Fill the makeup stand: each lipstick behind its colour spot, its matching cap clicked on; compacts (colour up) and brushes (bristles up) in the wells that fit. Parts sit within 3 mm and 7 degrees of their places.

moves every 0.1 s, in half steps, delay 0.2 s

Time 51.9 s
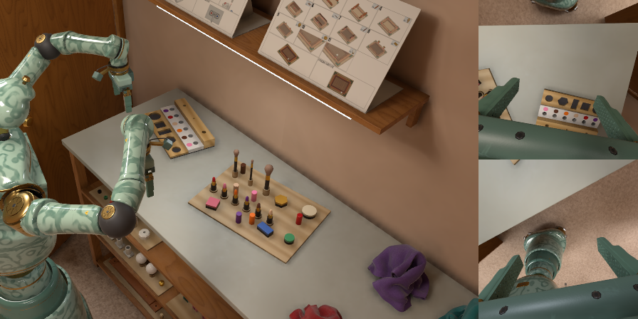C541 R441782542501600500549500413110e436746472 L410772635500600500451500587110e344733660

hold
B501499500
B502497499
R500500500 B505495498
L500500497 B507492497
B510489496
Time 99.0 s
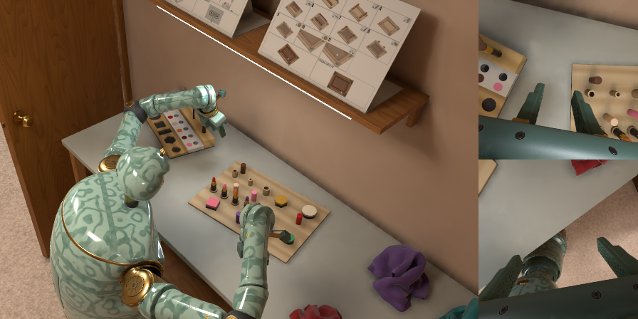C541 R526805480501600500533500406110e514769410 L498811639527593525565501424041e422790644

L532520394499518498497
L531522395499518498500
L529522393500518497500
L527522393500518497500
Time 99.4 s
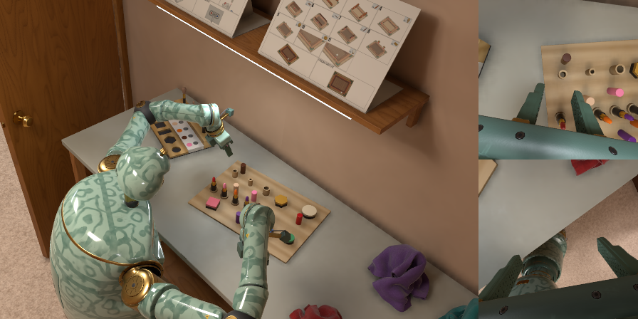C541 R526805479501600500533500406110e514768410 L506816617532592522556501417038e433789641

L527520393500520497500
L524520392500520497500
L522522393500520497500
L519528396499518498500
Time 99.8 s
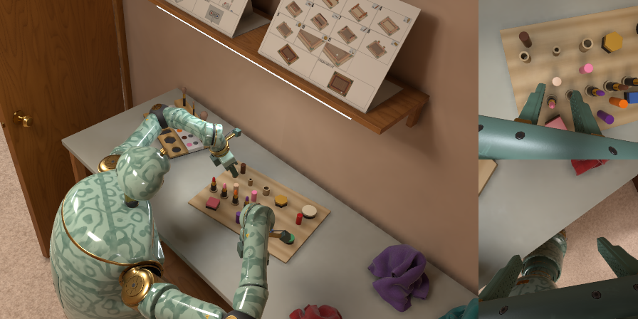C541 R526805479501600500533500406110e514768410 L512821595536591519544501410038e448789635

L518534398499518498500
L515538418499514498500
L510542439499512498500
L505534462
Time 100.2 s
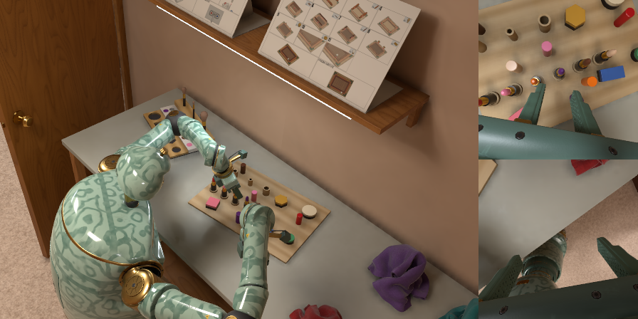C541 R526805479501600500533500406110e514768410 L517828572539591514531501405038e462791627

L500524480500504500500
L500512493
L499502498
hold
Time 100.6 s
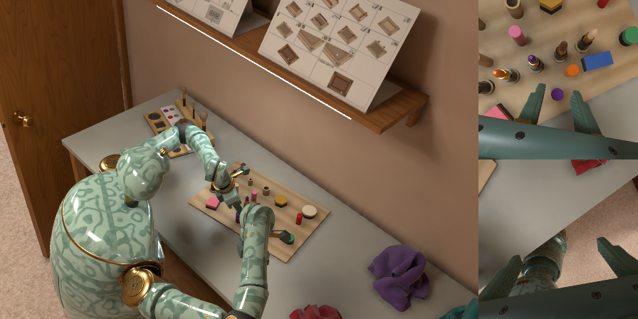C541 R526805479501600500533500406110e514768410 L518834567540591512528501404038e466795624

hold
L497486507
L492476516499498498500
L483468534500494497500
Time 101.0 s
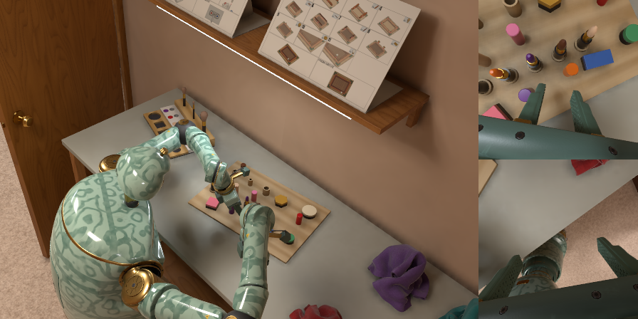C541 R526805479501600500533500406110e514768410 L518834567540591512528501404038e466794624

L473472549500490500500
L475494545500490500500
L483520532500492500500
L492530516
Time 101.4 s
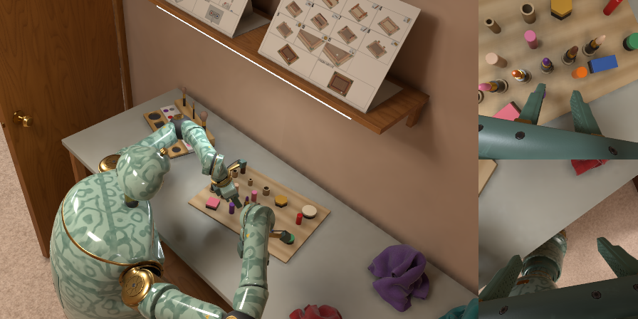C541 R526805479501600500533500406110e514768410 L514828574540591514532500405038e458791630

L496524505
L497514500
hold
L500500500
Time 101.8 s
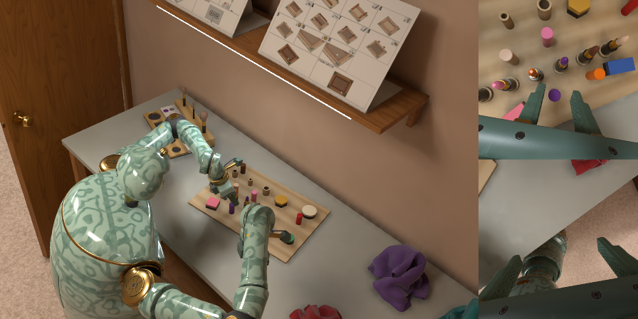C541 R526805479501600500533500406110e514768410 L513833577540591515534500406038e457795631

hold
L500500500
L498510501
L496522505500498500500
L496532505
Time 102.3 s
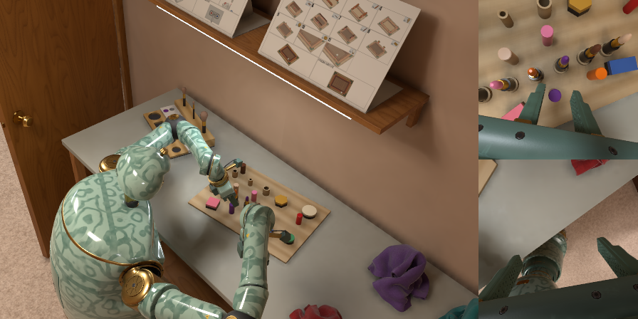C541 R526805479501600500533500406110e514768410 L513834577540591515534501406038e457795631

L500538503e497534500
L500538500e499536498
L499534498
L497522500
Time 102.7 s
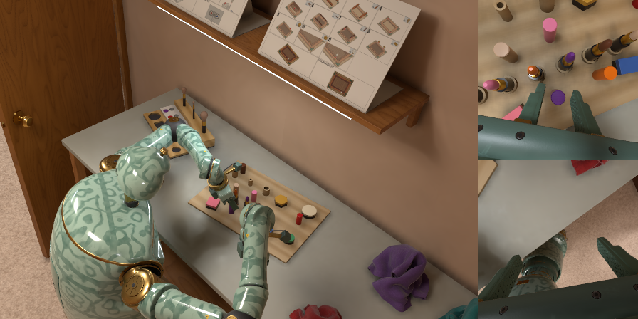C541 R526805479501600500533500406110e514769410 L513841578539591515535501406038e456802631

L500510500
L500504500
hold
hold
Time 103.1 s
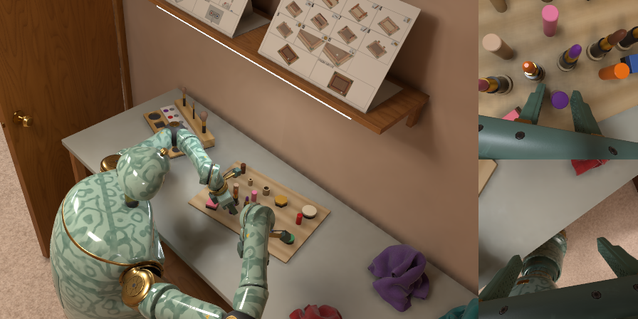C541 R526805479501600500533500406110e514769410 L513845578539591516535501406038e455804631

L497498500500500500462
hold
hold
hold
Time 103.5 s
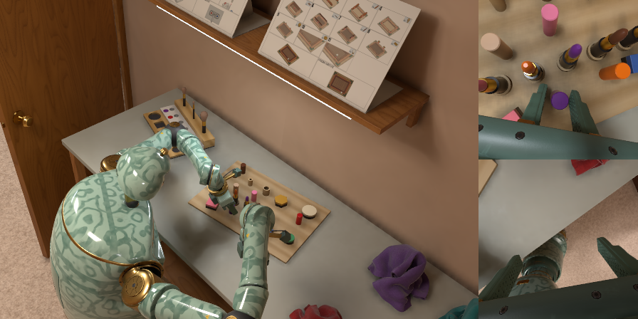C541 R526805479501600500533500406110e514769410 L512846578539591516535501406020e455804631

L500498500
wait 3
L499488498
L499476498
L500452500
L504432502
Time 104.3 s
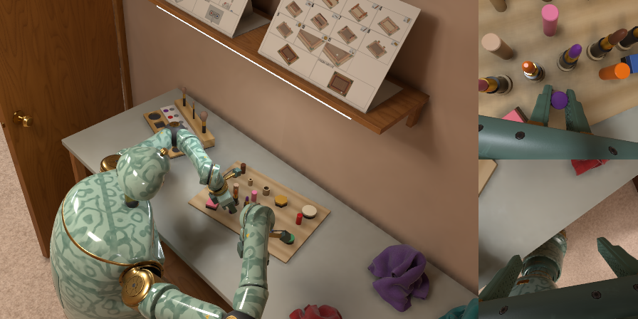C541 R526805480501600500533500406110e514769410 L513844578539591515535501406020e456802631

L512422503
L521424505
L529444506500498500500
L532466507
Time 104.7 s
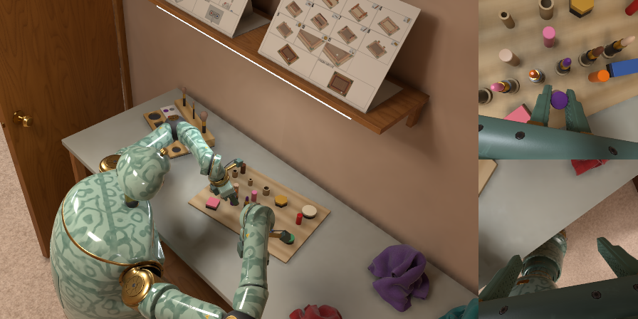C541 R526805479501600500533500406110e514769410 L514831578539591515535500406020e457792631

L526490506
L516502506502498499500
L507506503
hold
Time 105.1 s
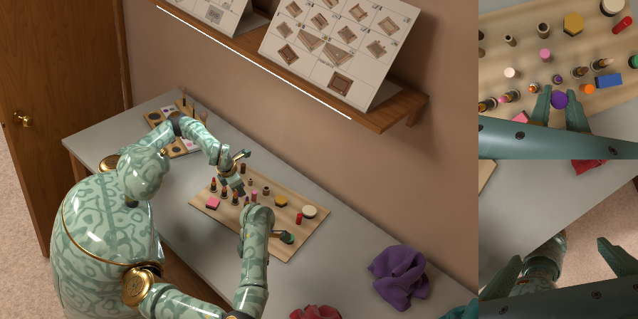C541 R526805479501600500533500406110e514769410 L520825580539591516536501407020e459790629

hold
hold
L511502505
L523504508
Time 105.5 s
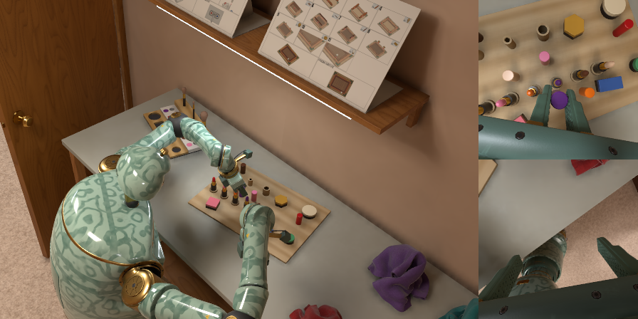C541 R526805479501600500533500406110e514769410 L521825580539591517537501407020e460791629

L526506509
L519510506499500498500
L511518505
L504528502
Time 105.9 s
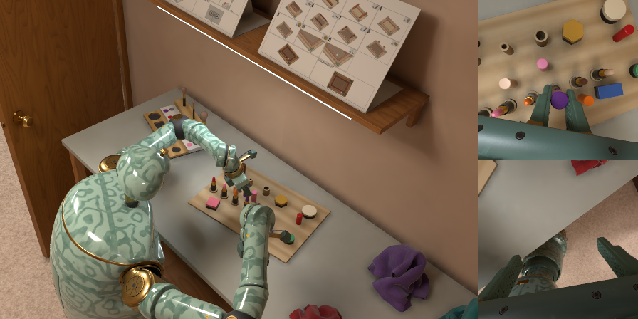C541 R526805479501600500533500406110e514769410 L526827582539591516537501407020e461793628

L500538500
L499544498
L500540500
L500534500
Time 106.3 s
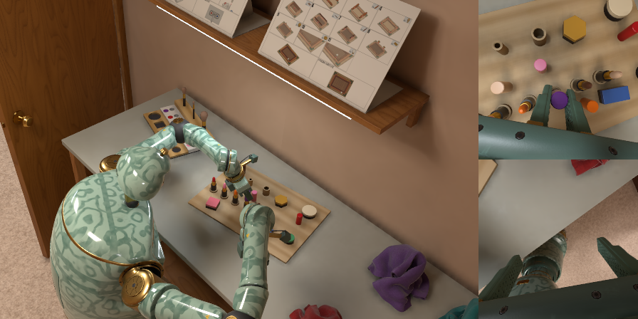C541 R526805479501600500533500406110e514769410 L526835582539590516537501407020e461798628

L497526500
L497526500
L498528501
L500524500
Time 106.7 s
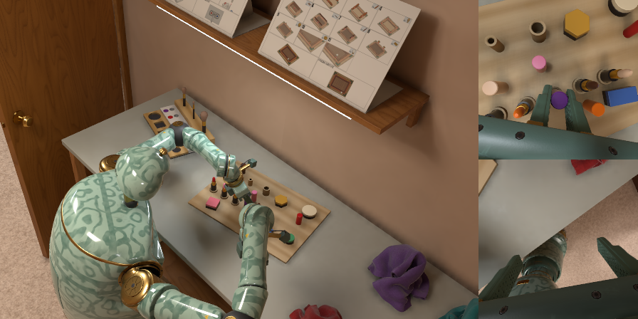C541 R525805479501600500533500406110e514768410 L526838582541590517537501407020e460801628

L500510500
L500490500
L500464500
L498434501
L497420500
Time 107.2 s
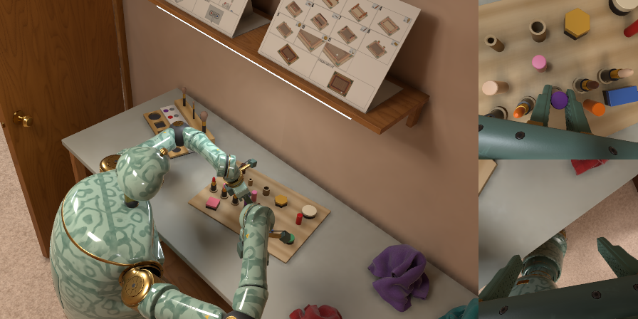C541 R526805480501600500533500406110e514769410 L526835582539591516537501407020e461799628

L499420498e505452494
L500434500e506460491
L500454500
L498474501
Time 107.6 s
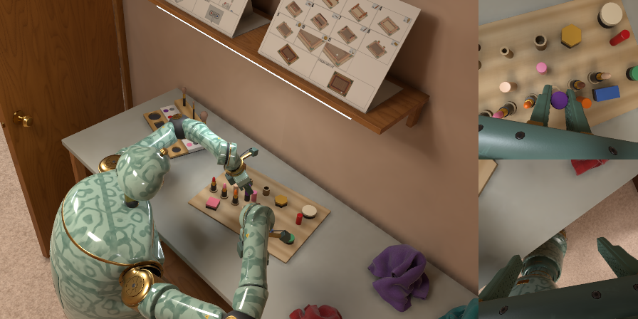C541 R526805479501600500533500406110e514768410 L526821582540590516537500407020e461789627

hold
hold
L499500498
L499498498
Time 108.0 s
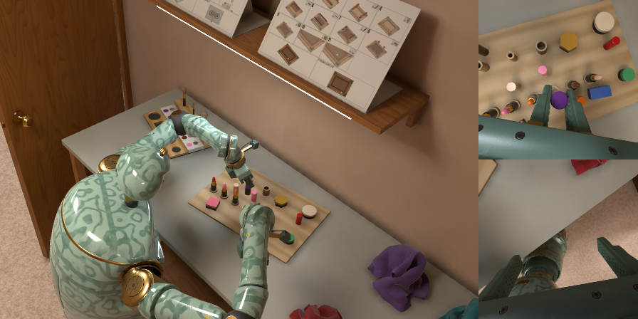C541 R526805479501600500533500406110e514768410 L526817582539590516537500407020e461787627

L498498501
L494494512500498500500
L484490526500494500500
L470484551500490500500
L459478573500484500500
L451476589500480500500
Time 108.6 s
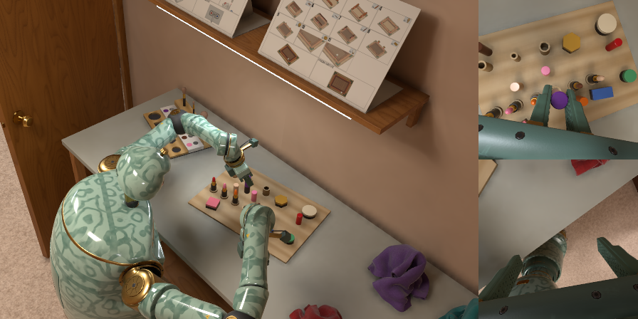C541 R526805479501600500533500406110e514768410 L524816586539590517539500408020e457786630

L446478597501478502500
L445480598501478502500
L443480599501478502500
L445480598500476500500
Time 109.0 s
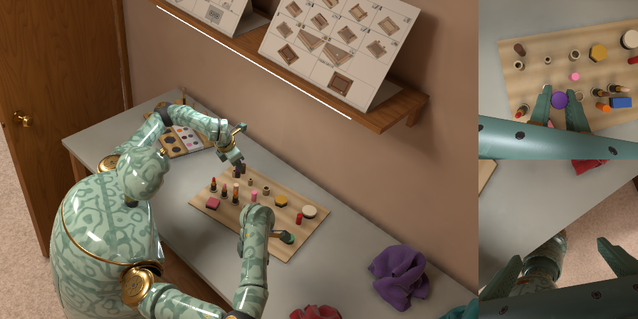C541 R526805479501600500533500406110e514768410 L514811604536590522552500414020e441784638

L444480601500476500500
L445480598501476502500
L443478599501476502500
L445480598501476502500
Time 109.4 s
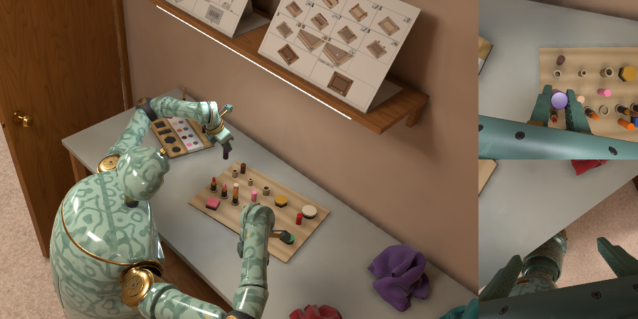C541 R526805479501600500533500406110e514768410 L502807625532591528565500424020e425785643

L443480599500478500500
L443480599502478499500
L443478599502478499500
L445480598501480502500
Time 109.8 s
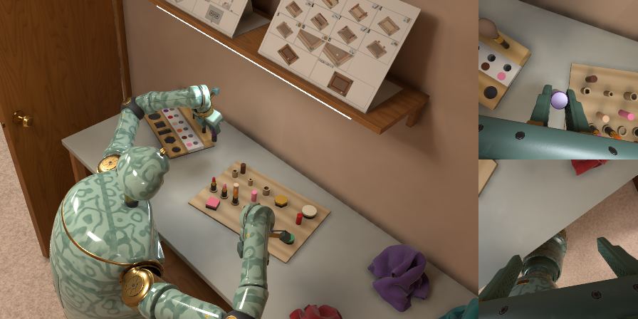C541 R526805479501600500533500406110e514768410 L490803645527591532577500436020e412787644

L445480598501482502500
L445480598501482502500
L445484598502482499500
L445496598502484499500
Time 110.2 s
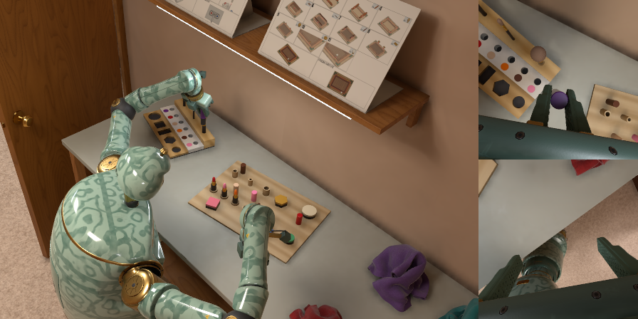C541 R526805480501600500533500406110e514768410 L478799665522591536585500447020e405788643

L445508598503486500500
L446518600503488500500
L446524597503488500500
L446524597502488499500
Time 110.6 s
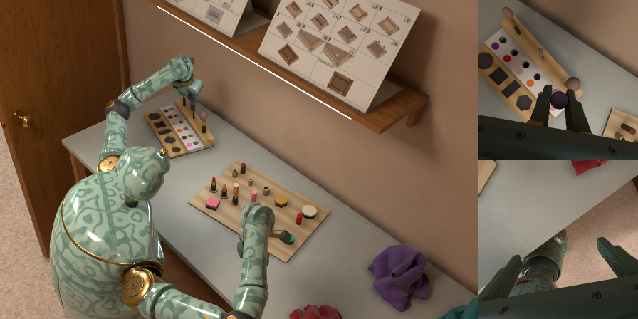C541 R526805480501600500533500406110e514768410 L466799686518591538590501457020e401790643

L448524596502490499500
L448526596503492500500
L448526596503492500500
L450530592503494500500
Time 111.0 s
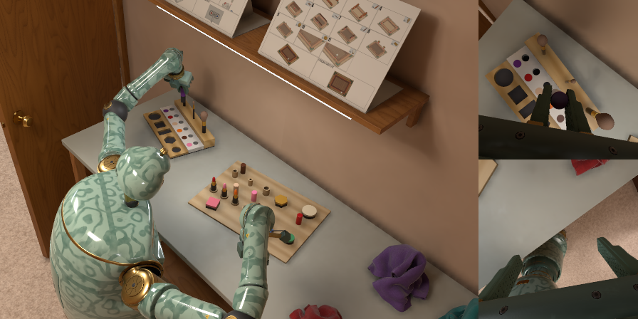C541 R526805479501600500533500406110e514768410 L454805706515591539593500464020e400790643

L458536582503494500500
L469556564
L479576542503498500500
L487584524
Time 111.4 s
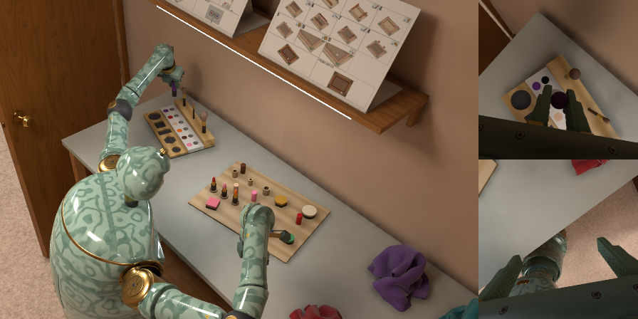C541 R526805480501600500533500406110e514768410 L444812723513591539595500468020e405790644

L495576511
L501554502
L502532499500500500500
L502514499
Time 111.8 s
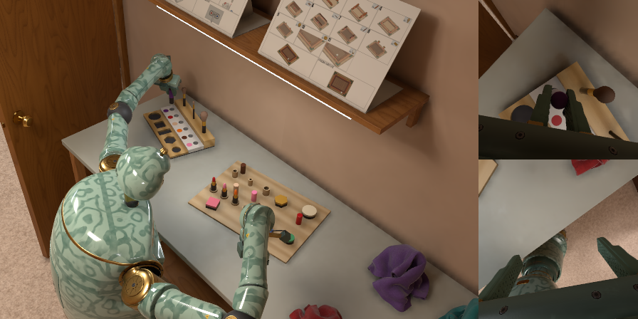C541 R526805480501600500533500406110e514768410 L442828728512591540595501469020e402794643

hold
hold
L499500498
hold
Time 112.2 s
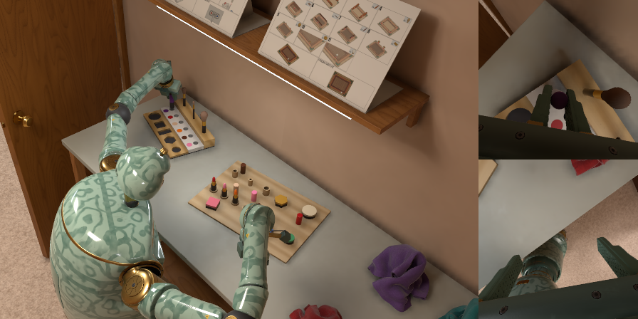C541 R526805480501600500533500406110e514768410 L442831728512591540595501469020e402794643

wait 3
L499500498
L497502500
L497506500
L497510500
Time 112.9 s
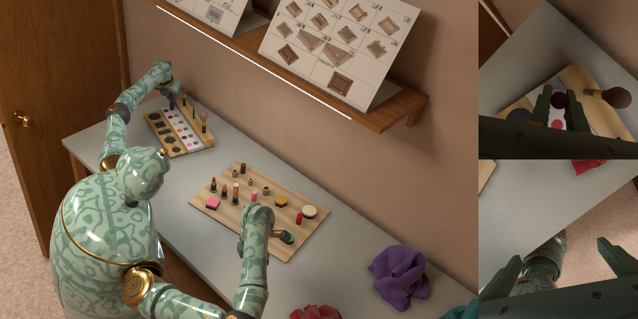C541 R526805480501600500533500406110e514768410 L442831728512591540595501469020e401794643

L499510498
L500510500
L500510500
L500512500
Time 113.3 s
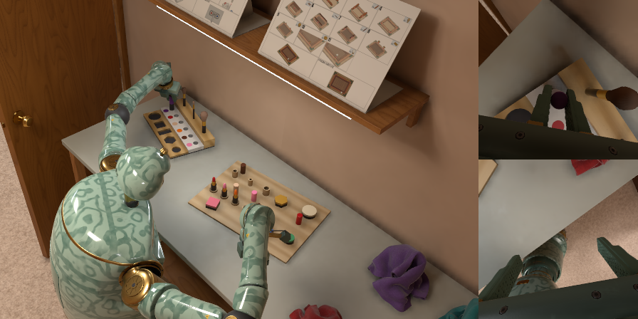C541 R526805480501600500533500406110e514768410 L441834728512591540595501469020e401795643

L499512498
L497512500
L497510500
L499508498
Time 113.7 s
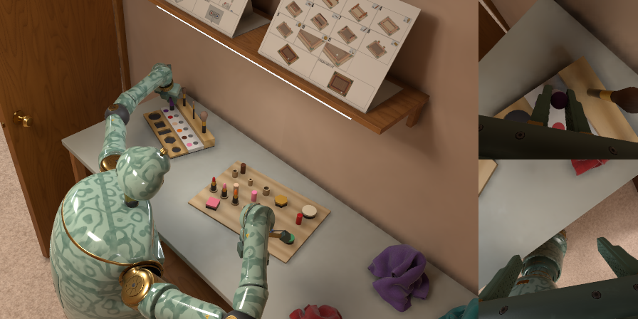C541 R526805480501600500533500406110e514768410 L442836728512591540595501469020e400795643

L500504500
L500502500
hold
hold
